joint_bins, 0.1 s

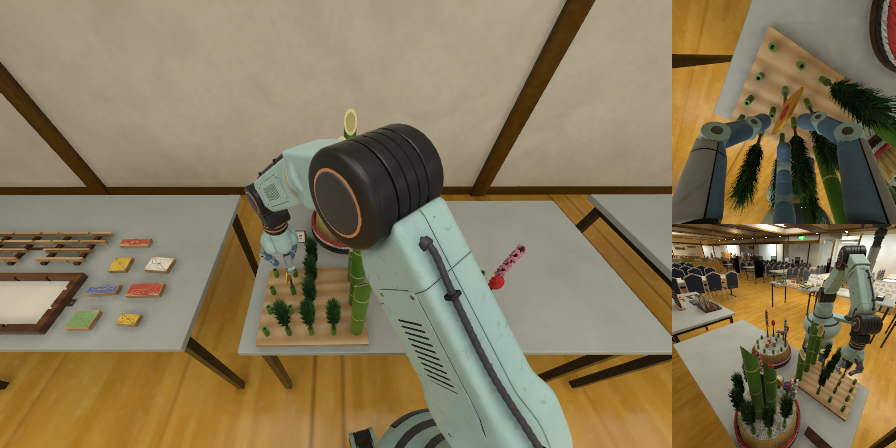R joints -29 39 88 -3 49 130, 481 277 206, -1 0 -100, -15 -99 0, 36, tips 0 -26 146, 22 13 146, -22 13 146. Torso joints 305. Base. Camera 49 198 817, 67 -11 -73, -16 -99 0

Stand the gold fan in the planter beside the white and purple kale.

129 132 127 128 126 128 52 128 132 128 126 126 128 131 126 128 128 128 128 128
